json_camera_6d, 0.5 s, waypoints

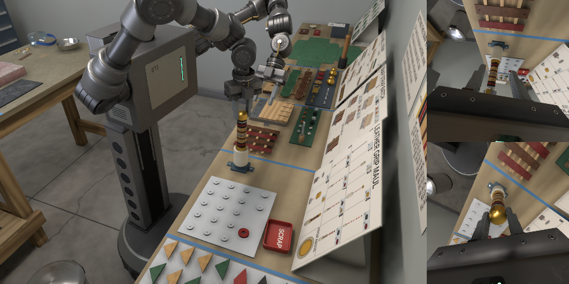R 95 -93 1056, 3 80 60, 93 -24 29, 34. L 183 -156 1179, -33 94 3, 84 31 -45, 50. Base. Camera 787, -3 -80 -60
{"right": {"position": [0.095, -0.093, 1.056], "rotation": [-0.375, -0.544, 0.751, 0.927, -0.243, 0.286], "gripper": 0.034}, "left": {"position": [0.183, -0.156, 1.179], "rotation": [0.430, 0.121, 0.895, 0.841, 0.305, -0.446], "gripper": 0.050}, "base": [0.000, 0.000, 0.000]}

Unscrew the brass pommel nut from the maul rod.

{"right": {"position": [0.095, -0.092, 1.056], "rotation": [-0.386, -0.542, 0.746, 0.922, -0.249, 0.296], "gripper": 0.049}, "left": {"position": [0.183, -0.156, 1.179], "rotation": [0.430, 0.121, 0.895, 0.841, 0.306, -0.446], "gripper": 0.050}, "base": [0.000, 0.000, 0.001]}
